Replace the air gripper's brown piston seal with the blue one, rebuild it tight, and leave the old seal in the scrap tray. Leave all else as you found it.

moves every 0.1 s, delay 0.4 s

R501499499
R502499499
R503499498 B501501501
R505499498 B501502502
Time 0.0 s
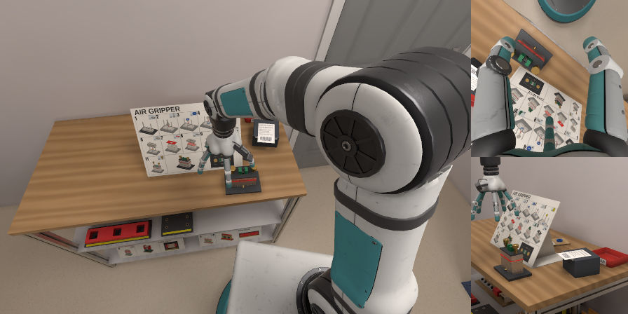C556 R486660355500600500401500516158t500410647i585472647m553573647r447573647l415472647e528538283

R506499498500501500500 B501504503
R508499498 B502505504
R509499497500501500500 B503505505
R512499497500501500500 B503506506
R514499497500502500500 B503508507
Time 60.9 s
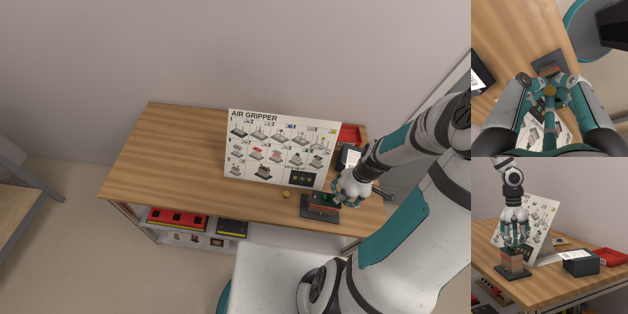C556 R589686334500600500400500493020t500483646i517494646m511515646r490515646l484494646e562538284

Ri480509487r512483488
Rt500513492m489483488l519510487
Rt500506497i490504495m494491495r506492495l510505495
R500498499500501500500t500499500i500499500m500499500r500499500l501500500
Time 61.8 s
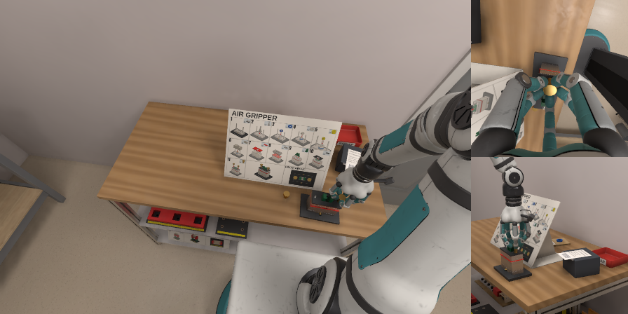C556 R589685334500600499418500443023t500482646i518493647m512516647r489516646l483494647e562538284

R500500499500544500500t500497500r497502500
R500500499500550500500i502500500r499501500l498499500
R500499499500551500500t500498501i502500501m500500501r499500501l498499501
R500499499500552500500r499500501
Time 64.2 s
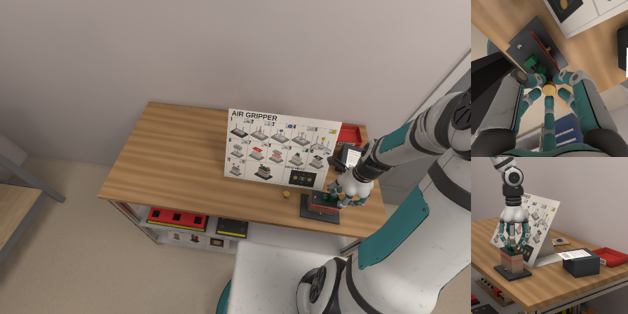C556 R589685334500600500595500470032t500476646i522493647m514519646r486519647l477493646e562538284

R500499499500552500500
R500499499500546500500
R500500499500527500500
hold
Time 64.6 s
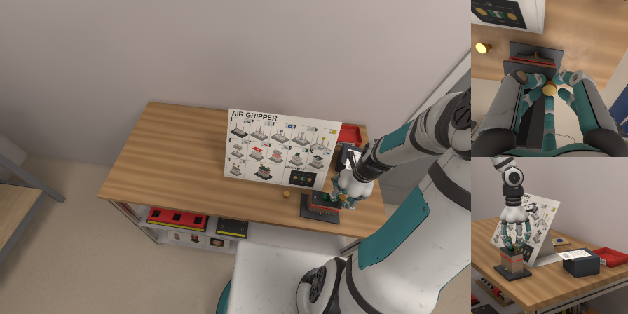C556 R589685334500600500547500412032t500476646i522493647m514519646r486519647l477493646e562538284

hold
R500499499501499500500r501500500
R500499499501498500500t500503500i496501500m498497500r503497500l504501500
R500499498500497500500t500504500m497496500r503496500
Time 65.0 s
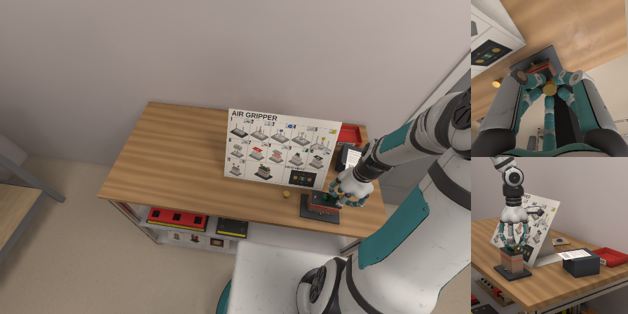C556 R589686334500600500496500400032t500476646i522493647m514519646r486519647l477493646e562538284

R500499499500495500500i495502500r503496500l504501500
R501499499500487500500t500504501i495502500m497496500r503495500l505501500
R501499499500476500500t500504501i499500500m499500500r500499500l505501500
R500500499500463500500t500504500l501500500
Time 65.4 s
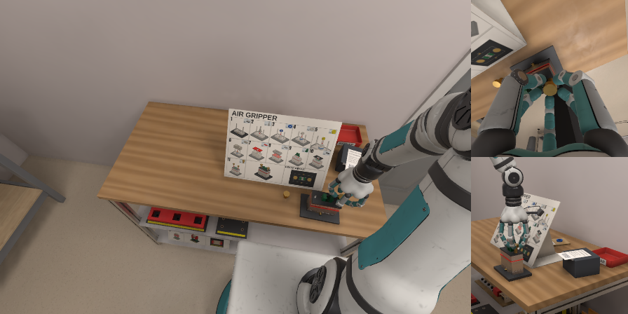C556 R589685334500600500498500400027t500478646i520493647m513517647r488517647l480493647e562538284

R500500499500453500500t500503498i493502497m497494497r506494496l505503497
R501500499500448500500t500508495i484505492m492486492r512486491l513506492
R501500499500447500500t500514491i477508486m487479486r516480485l521508486
R501499499500448500500t500515491i477508486m487480486r516480485l522509486
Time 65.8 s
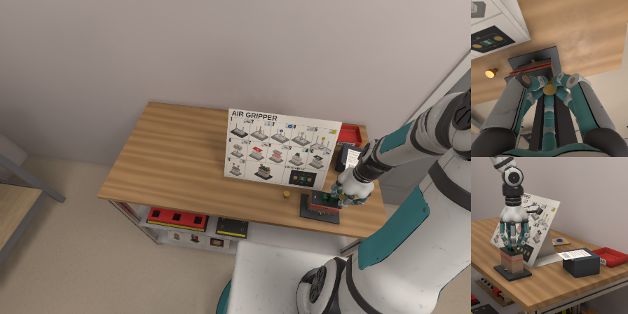C556 R589685334500600500524500403023t500481647i519494647m511517647r487516648l482493648e562538284

R500499500500448500500l521509486
R500499500500448500500i479509486
R501499500500448500500
R501499500500448501500m489480486
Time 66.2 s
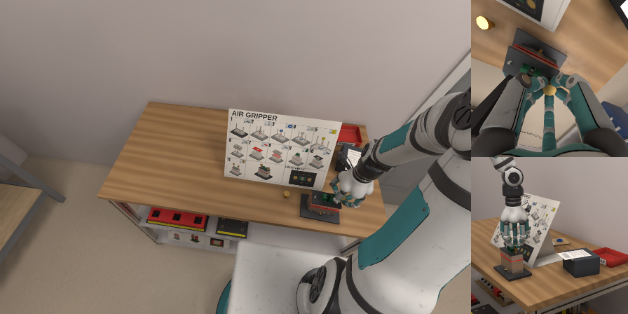C556 R589686334500600500584500446020t500483646i517494647m510515646r489514647l483493646e562538284

R501499500500448501500
R501499500500447500500
R501499500501447500500
R500499500500448500500
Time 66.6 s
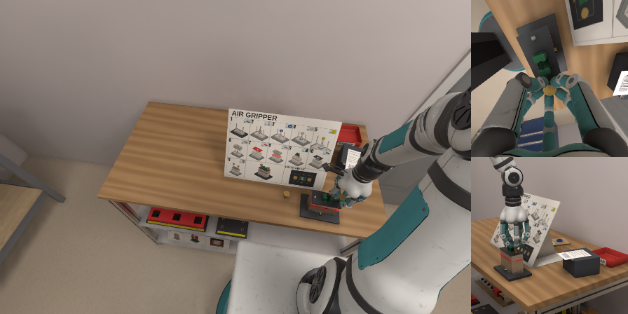C556 R589686334500600500596500530020t500483646i516494646m510515646r489514647l483494646e562538284

R500499500500448500500l520510486
R500499500500448500500
R500499500500448500500
R500499500500448500500
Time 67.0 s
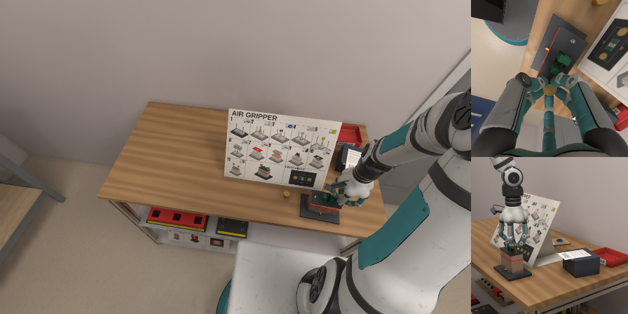C556 R589686334500600500555500583020t500483646i516494646m510515646r489514647l484493646e562538284

R500499500500448500500
R500499500500448500500
R500499500500448500500
R500499500500448500500i479510486l520511486
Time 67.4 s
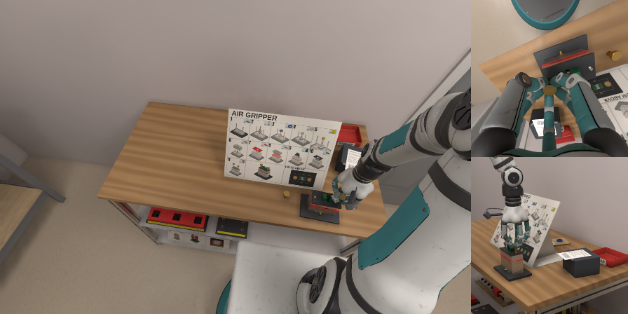C556 R589685334500600500481500598020t500483646i516494646m510515646r489514647l483494646e562538284

R500499500500448500500
R500499500500447500500
R500499500500447500500
R500499500500448500500
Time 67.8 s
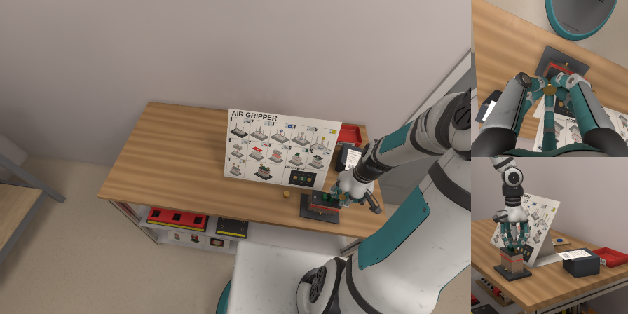C556 R589685334500600500413500549020t500483646i517494647m510515646r489514647l484494646e562538284

R500499500500448500500
R500499499500461500500
R500499499501482500500
Rt500512493i482510488m491482489r513483488l517510489
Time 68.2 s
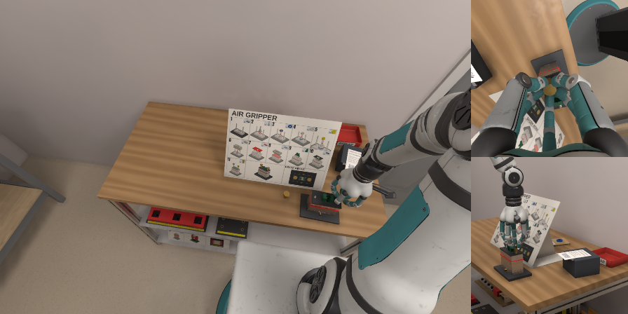C556 R589685334500600500401500483020t500483646i517494647m510515646r489514647l484494646e562538284

R500499499500500500500
hold
Ri483509489m491483489r512484488l516509490
R500499499500501500500t500506497i492505495m496491495r506492495l508505495
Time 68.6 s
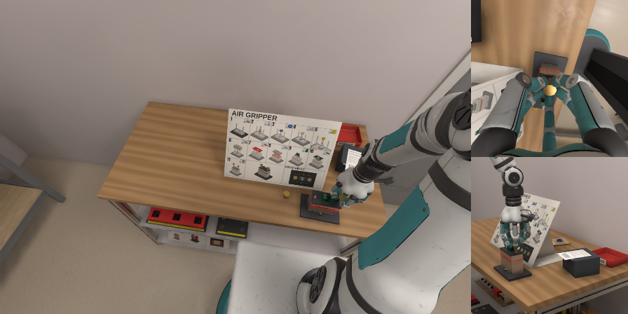C556 R589685334500600500419500442020t500483646i517494647m510515646r489514647l484494646e562538284

R500499499500502500500t500499500i499500500m499500500r500499500l500500501
R500499499500503500500i501500500m500501500r499500500l499500500
R500499499501503500500t500499500r499500500
R500500499501509500500m500500499r500500499l499500499
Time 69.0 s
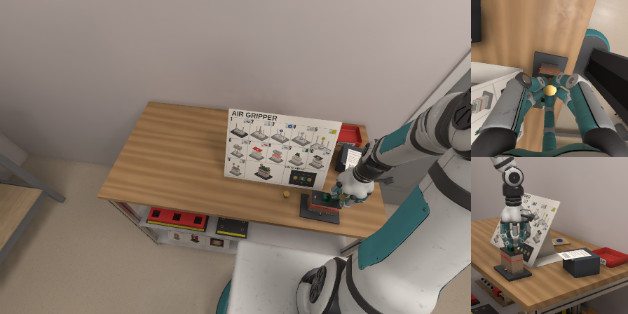C556 R589685334500600500418500442020t500483646i517494647m510515646r489515647l483494646e562538284

R500500499500519500500t500499499i501500499m501501499r499501499l499500499
R500499499500532500500t500496499i504500499m502503499r498503499l496499499
R500499499500544500500r497503500l497499500
R500499499500550500500m501502500r498502500
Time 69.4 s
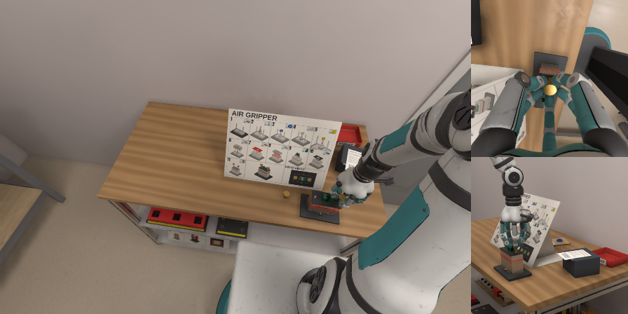C556 R589685334500600500416500446024t500481646i519493647m512517647r488516648l482494647e562538284

R500500499500552500500t500499501r499502501
R500500499500552500500m501500501r500501500l499500501
R500499499500552500500
R500499499500552500500
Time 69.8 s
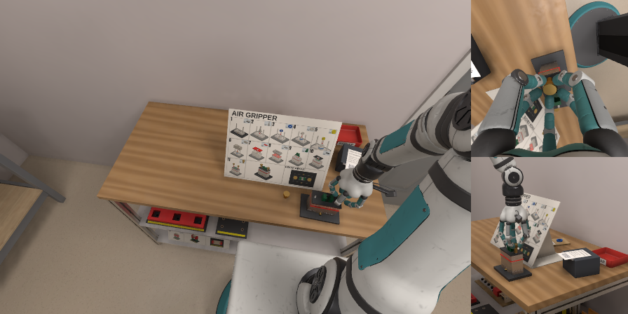C556 R589685334500600500400500496030t500477645i522493646m513519646r486519647l479493646e562538284

R500499499500553500500t500499500
R501500499500553500500
R501499499500552500500
R500499499500552500500
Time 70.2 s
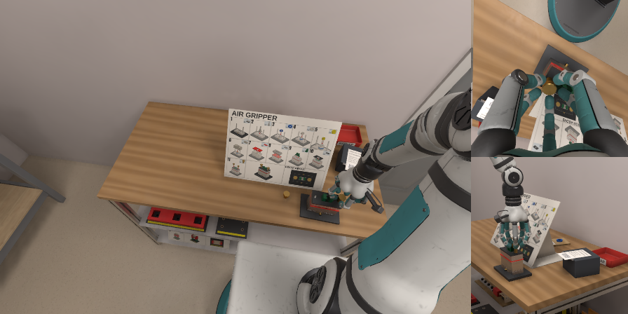C556 R589685334500600500426500567032t500477646i523493646m514520647r486520647l478493647e562538284

R500499499500552500500
R500500499500552500500
R501500499501552500500
R501499499501552500500
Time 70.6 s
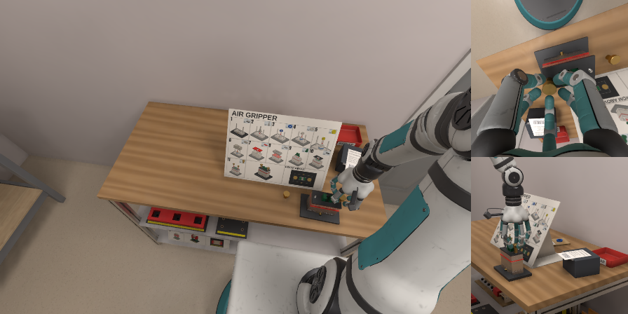C556 R589685334500600500494500600033t500476646i523493646m514520647r486520647l478493647e562538284

R500499499500552500500
R500499499500552500500
R500500499500552500500
R500499499500552500500
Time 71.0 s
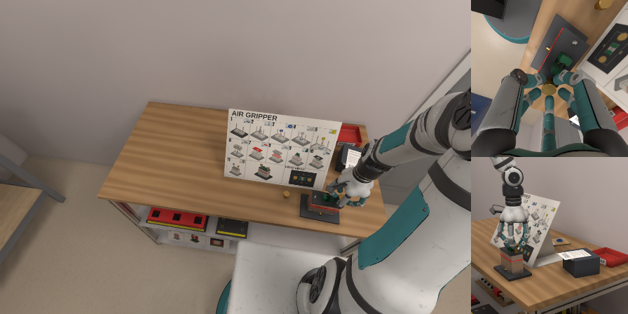C556 R589685334500600500566500575033t500476646i523493646m514520647r486520647l478493647e562538284

R500499499500552500500
R500499499501552500500
R501500499501553500500
R501499499500553500500
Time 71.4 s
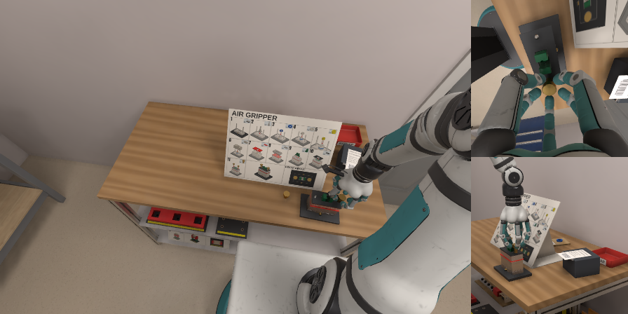C556 R589685334500600500600500508033t500476646i523493646m514520647r486520647l478493647e562538284

R500499499500552500500
R500499499500552500500
R500500499500552500500
R500500499500546500500
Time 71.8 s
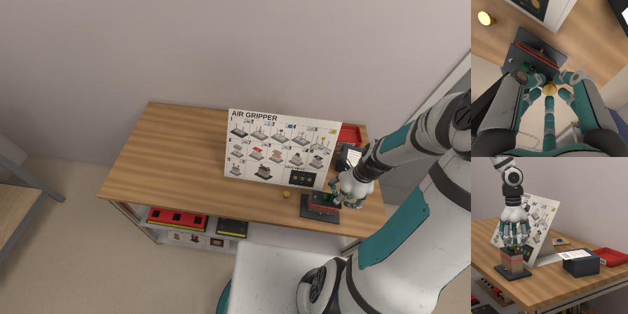C556 R589685334500600500576500436033t500476646i523493646m514520647r486520647l478493647e562538284

R500499499500526500500
R500499499500508500500
hold
hold
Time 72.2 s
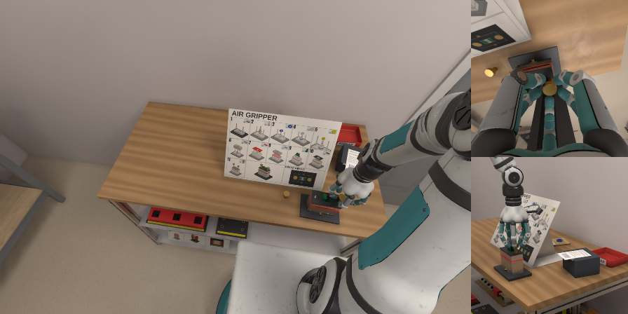C556 R589685334500600500511500401033t500476646i523493646m514520647r486520647l478493647e562538284

R501499499500499500500t500502500i498500500m498498500r502498500l503501500
R501499499500498500500t500505501i496501501m497495500r503495500l505502500
R500500499500497500500t500505501m497495500l505502500
R500500499500495500500t500505500i495501500m496495500r503495500l506502500
R500499499500487500500t500506499i494502499m499499499r501499499l503501499
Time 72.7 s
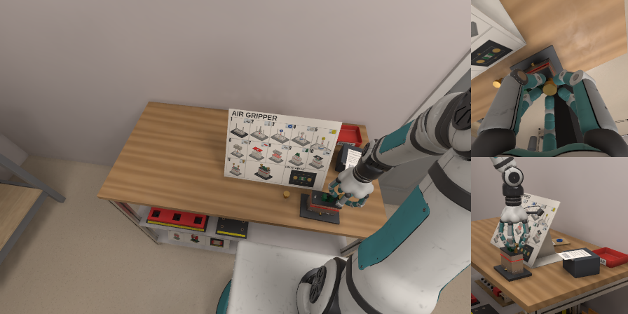C556 R589685334500600500496500400033t500476646i523493646m514520647r486520647l478493647e562538284

R500499499501476500500t500503499i498501499m498498499r501498499
R500500499501463500500t500507496i490503495m494490494r507492494l510504494
R500499499500453500500t500512493i483505490m488483489r512484489l518507489
R500499499500449500500t500516490i477507485m485478484r516480485l523509485
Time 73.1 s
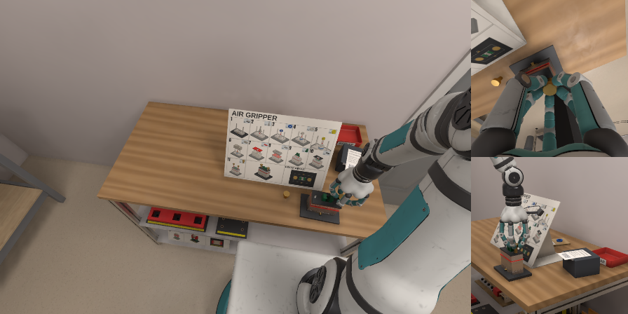C556 R589685334500600500501500400024t500481647i519494647m512516648r488516647l482494647e562538284

R501499499500448500500m486479485r515481486
R501498499500447500500i479506486
R501498499500447500500
R501498500500448500500
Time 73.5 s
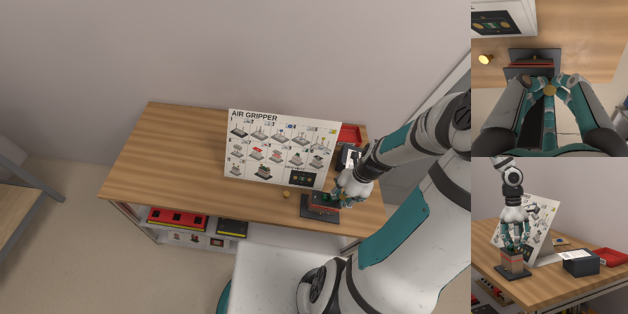C556 R589685334500600500558500418020t500483646i517495647m511515647r489515646l483494647e562538284

R501498500500448500500
R501498500500448500500
R501498500500448500500i480507487m487480485l522510485
R501498500500448501500
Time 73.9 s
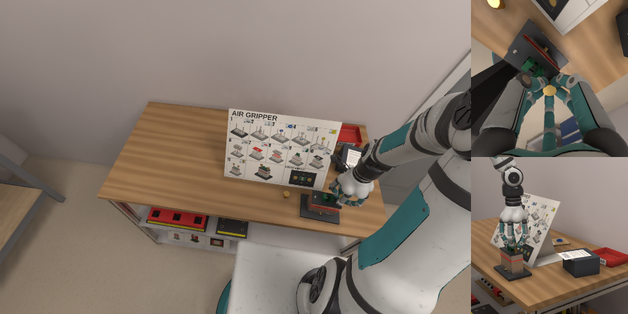C556 R589685334500600500598500482020t500483646i517494646m510515647r489514646l483494646e562538284

R501498500500447501500
R500498500501447500500
R500498500501448500500l521511485
R500498500500448500500
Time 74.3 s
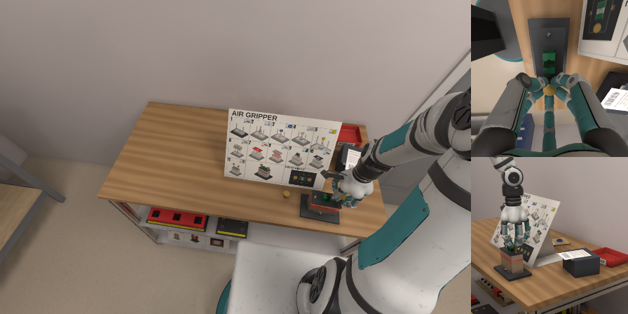C556 R589685334500600500588500547020t500483646i517494646m510515647r489514646l483494646e562538284

R500498500500448500500
R500498500500448500500
R500498500500448500500
R500498500500448500500
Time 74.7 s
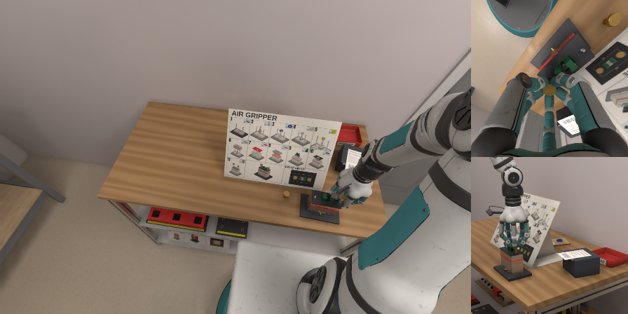C556 R589685334500600500529500596020t500483646i517494646m510515647r489514646l483494646e562538284

R500498500500448500500
R500498500500448500500
R500498500500447500500
R500498500500447500500
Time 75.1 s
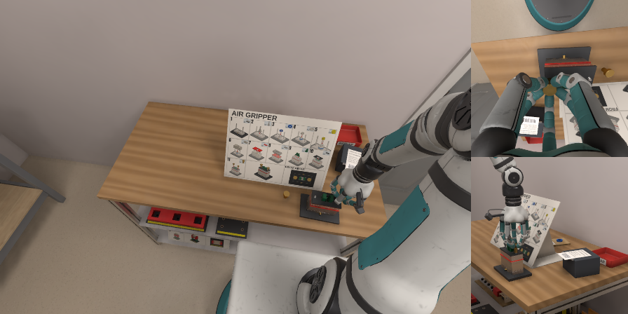C556 R589685334500600500454500589020t500483646i517494646m511515647r489514646l483494646e562538284

R500498500500448500500
R500498499501448500500i479508487m487479485r513481487l521512486
R500498499501448500500
R500498499500461500500
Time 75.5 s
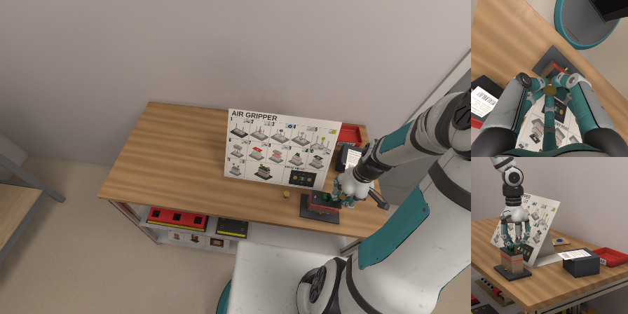C556 R589685334500600500405500531020t500483646i517494646m511515647r489515646l484494646e562538284

R500499499500482500500
hold
R500498499500500500500
hold
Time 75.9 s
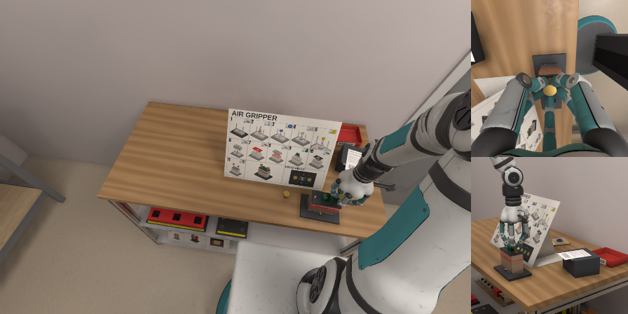C556 R589685334500600500410500456020t500483646i517494646m511515647r489515646l484495646e562538284

Rt500514492i480508487m488480486r512482487l520510486
R500499499500501500500t500507496i490504494m494490494r506491494l510505494
R500499499500502500500t500499500i499500500m499500500r500499500l500500501
R500499499500502500500i501500500m500501500r499500500l499500500
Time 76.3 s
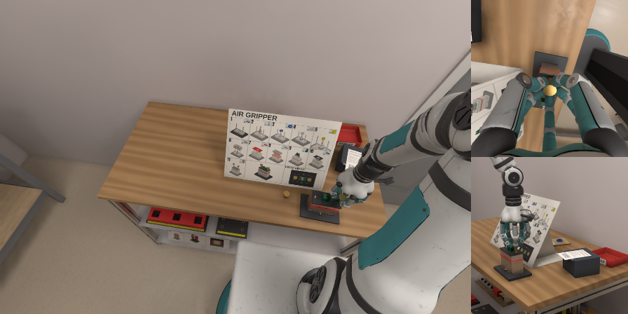C556 R589685334500600500418500442020t500483646i517494646m511515647r490515646l484495646e562538284

R500499499500503500500r499500500
R500499499500509500500t500500499i500500499m500500499r500500499l499500499
R500499499500520500500t500499499i501500499m501501499r499501499l499500499
R500499499500533500500t500496499i504499499m502503499r497503499l496499499
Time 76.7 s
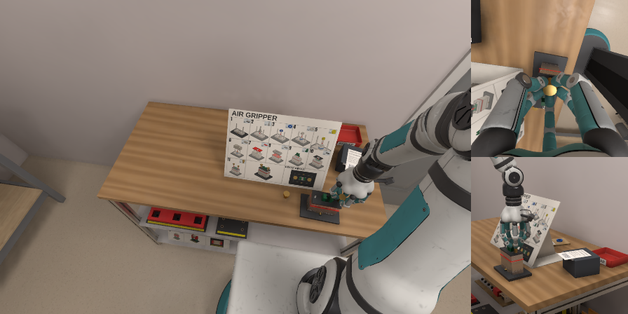C556 R589685334500600500418500443021t500482646i518494647m512515647r489515647l483494647e562538284

R500499499500544500500t500495500m502504500r497504500
R500500499500550500500t500497500m501503500r498502500l497499500
R500500499500552500500l498499501
R500499499500552500500
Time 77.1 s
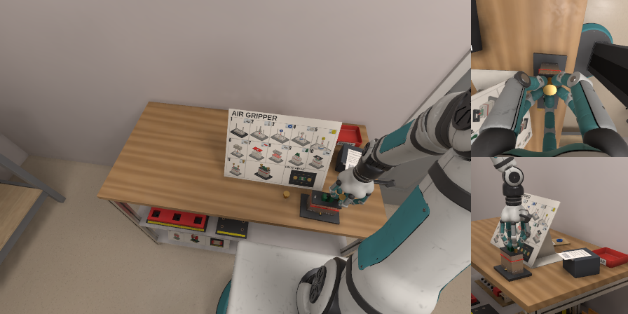C556 R589685334500600500407500463025t500480646i520493646m513517647r488517646l481494646e562538284

R501499499500552499500
R501499499500552500500t500500501i500501501
R500500499500552500500
R500499499500552500500
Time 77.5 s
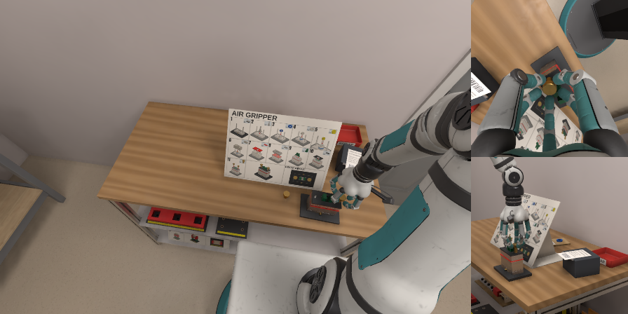C556 R589685334500600500403500525032t500476646i523492646m514520647r486519646l478493646e562538284

R500499499500552500500
R500499499500552500500
R500500499500552500500
R500500499500552500500
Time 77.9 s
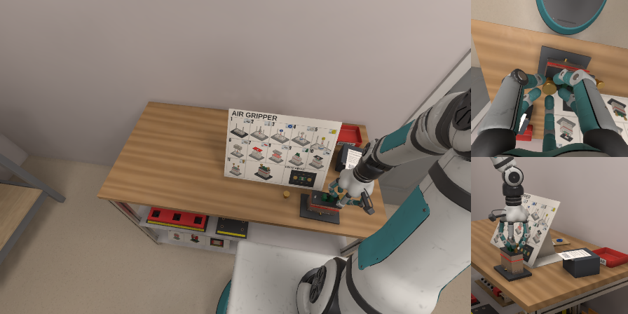C556 R589685334500600500448500586032t500476647i523492647m514520647r486519646l477493647e562538284

R501499499500552500500
R501499499500552500500
R500499499501552500500
R500499499501552500500
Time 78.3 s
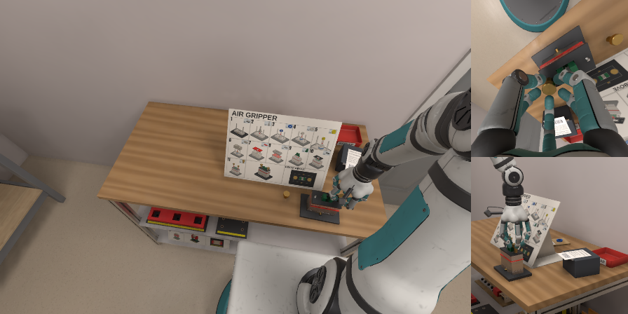C556 R589685334500600500532500595032t500476647i523493647m514520647r486519646l477493647e562538284

R500499499500553500500
R500500499500553500500
R500500499500552500500
R500499499500552500500
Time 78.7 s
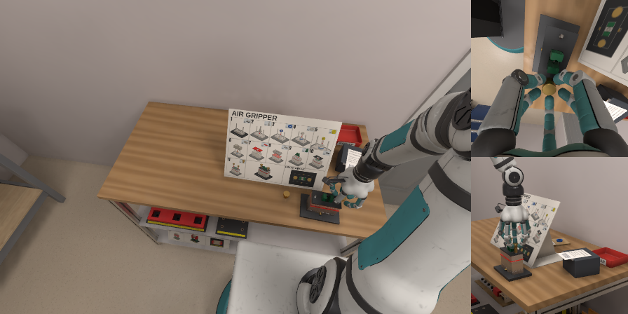C556 R589685334500600500584500554032t500476647i523493647m514520647r486519646l477493647e562538283

R501499499500552500500
R501499499500552500500
R500499499500552500500
R500499499500552500500
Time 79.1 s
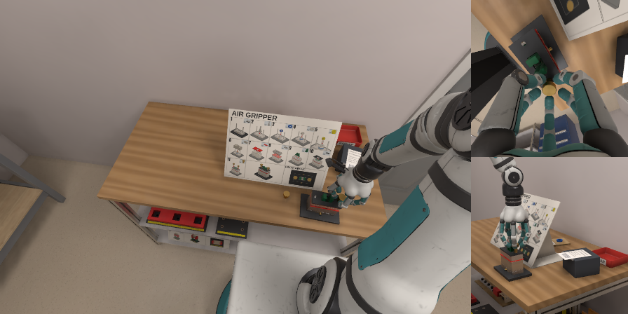C556 R589685334500600500598500479032t500476647i523493647m514520647r486519646l477493647e562538284

R500500499500552500500
R500500499500546500500
R500499499500527500500
hold
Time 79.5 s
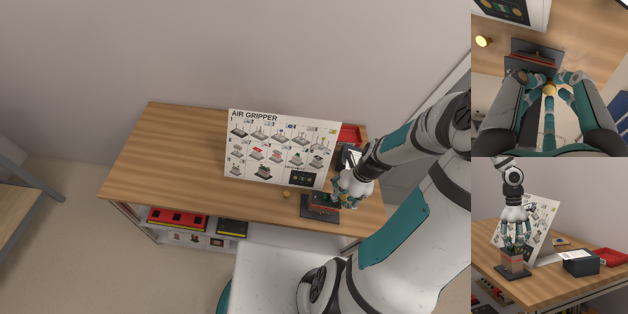C556 R589685334500600500555500417032t500476647i523493647m514520647r486519646l477493647e562538284

hold
R501500499500498499500t500501500i499500500m500499500l501500500
R501500499500497500500t500505500i495501500m498497500r502497500l504502500
R500499499500497500500t500505500i494502500m497496500r503497500l505502500
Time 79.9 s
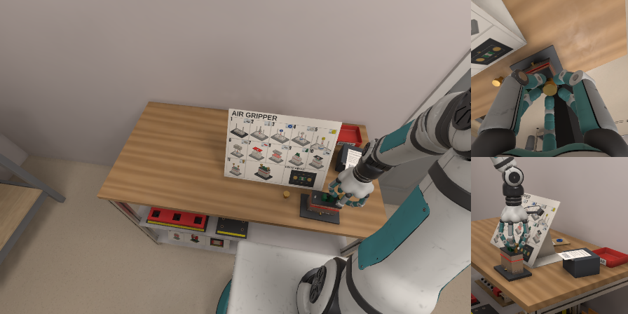C556 R589685334500600500497500400032t500476647i523493647m514520647r486519646l477493647e562538284

R500499499501496500500t500506500i494502500m497496500l505502500
R500499499501487500500t500506500i494502500m497496500r503496501l506502500
R500499499500476500500t500504500i499500499m500499500r499500500l506502500
R500500499500463500500t500504497i493502496m497495497r503495497l506502496
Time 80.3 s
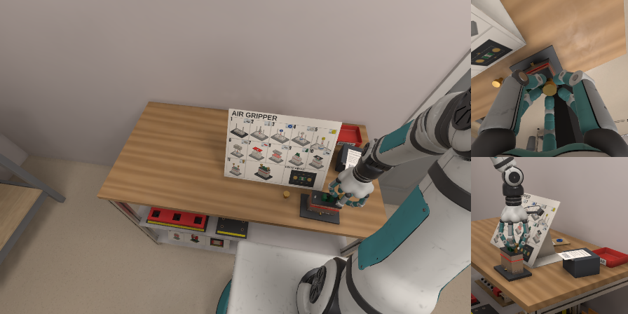C556 R589685334500600500498500400030t500478647i522493647m514519647r486519646l478493647e562538284

R500500499500453500500t500510493i484504490m492487491r509488491l514505490
R501500498500448500500t500515490i477507486m487481486r514482487l521507485
R501499499500447500500i477507485m487481486r514482486l522508485
R501498499500448500500t500515491i478507486m488481487r514483487
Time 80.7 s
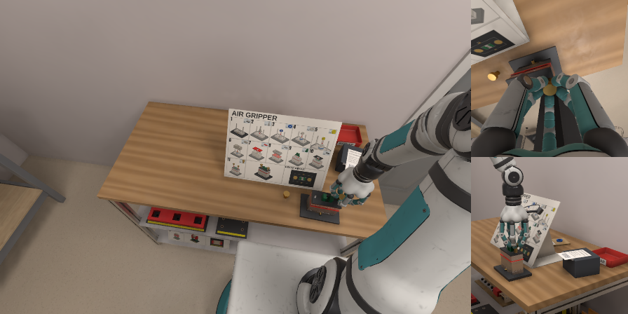C556 R589685334500600500524500403024t500483648i518495648m512517647r487517647l482494648e562538283

R501498499500448500500l521509486
R501498499500448500500i479507487
R501498499500448500500m489481488
R501498499500448500500
